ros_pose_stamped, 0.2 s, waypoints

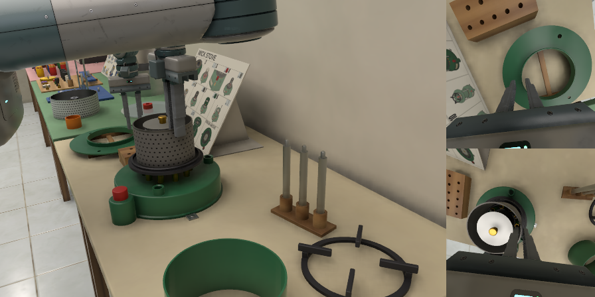R 447 -16 983, -1 0 -100, 34 -94 -1, 13. L 378 468 857, 0 0 -100, -100 0 0, 26. Base. Camera 321 -879 1274, 24 90 -37, 96 -28 -5
right_pose: {position: {x: 0.4475, y: -0.0156, z: 0.9830}, orientation: {x: -0.985, y: -0.170, z: 0.003, w: 0.003}}
right_gripper: {position: 0.0128}
left_pose: {position: {x: 0.3777, y: 0.4683, z: 0.8573}, orientation: {x: 0.706, y: -0.708, z: -0.001, w: 0.000}}
left_gripper: {position: 0.0265}
base: {forward: 0.0000, left: 0.0000, turn_left: 0.000}

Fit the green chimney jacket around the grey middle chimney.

right_pose: {position: {x: 0.4471, y: -0.0224, z: 1.0132}, orientation: {x: -0.985, y: -0.170, z: 0.000, w: -0.001}}
left_pose: {position: {x: 0.3778, y: 0.4694, z: 0.8579}, orientation: {x: 0.706, y: -0.708, z: 0.003, w: 0.000}}
base: {forward: 0.0000, left: -0.0004, turn_left: 0.000}
